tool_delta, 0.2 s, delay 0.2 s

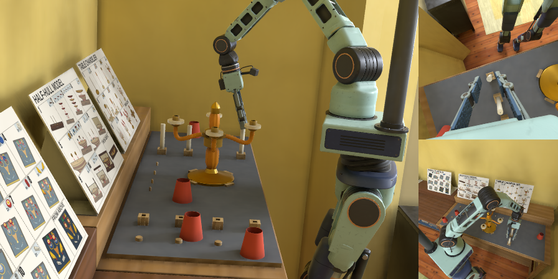R 150 469 2051, 30 95 -2, -7 0 -100, 40. Base. Camera 1418, 2 26 97, 100 -6 0

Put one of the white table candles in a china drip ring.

R488501535500500500500 B500500500
